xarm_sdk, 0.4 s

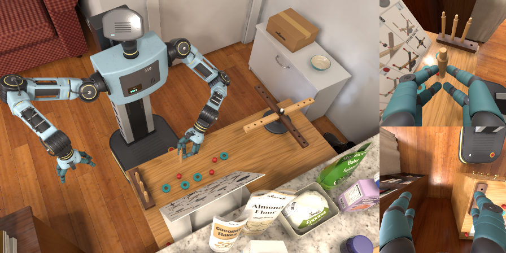R 323 -427 931, 0 0 -100, 0 100 0, 112, tips 19 -66 131, 19 66 131, -19 66 131, -19 -66 131. L 462 9 833, 17 -69 -70, -97 -25 0, 11, tips 18 13 131, 19 -14 131, -19 -10 130, -19 8 130. Base. Camera 1011 -355 2087, -44 31 -84, 56 83 2
right.set_servo_cartesian([322.6, -427.1, 930.8, 179.8, -0.1, 180.0])
right.set_gripper_position(850)
right.move_thumb(18.6, -65.9, 131.2)
right.move_index(18.6, 65.7, 131.2)
right.move_middle(-18.6, 65.7, 131.2)
right.move_ring(-18.6, -65.7, 131.2)
left.set_servo_cartesian([462.0, 8.9, 832.5, 179.7, -45.5, -75.5])
left.set_gripper_position(84)
left.move_thumb(18.3, 13.1, 131.4)
left.move_index(18.6, -14.2, 131.0)
left.move_middle(-18.6, -9.6, 129.9)
left.move_ring(-18.6, 8.0, 129.6)
base.move(0.0, 0.0, 0.0)

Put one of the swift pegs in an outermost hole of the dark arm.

right.set_servo_cartesian([322.3, -427.1, 930.9, 180.0, -0.1, 180.0])
left.set_servo_cartesian([525.4, 100.4, 849.6, 179.9, -45.2, -57.5])
left.set_gripper_position(0)
left.move_thumb(18.3, 10.8, 131.2)
left.move_index(18.6, -11.3, 130.2)
left.move_middle(-18.6, -10.5, 130.5)
left.move_ring(-18.6, 9.0, 130.2)
